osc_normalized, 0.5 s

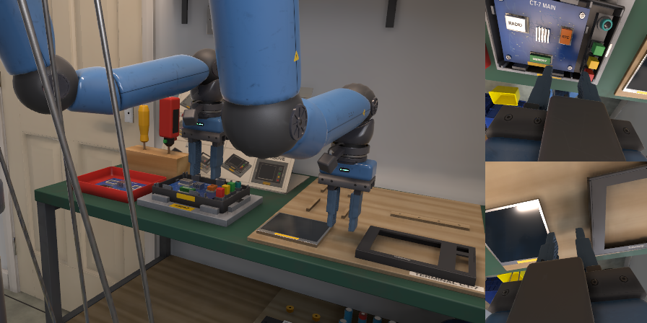R 477 -258 49, 0 0 -100, 0 -100 0, 30. L 479 52 96, 1 0 -100, -1 -100 0, 42. Base. Camera -306 -431 357, 87 43 -25, 46 -89 4

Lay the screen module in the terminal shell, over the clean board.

[0.000, 0.000, 0.000, 0.000, 0.000, 0.000, 0.36, -0.011, -0.653, -0.044, -0.005, 0.014, 0.014, 1.00, 0.000, 0.000, 0.000]
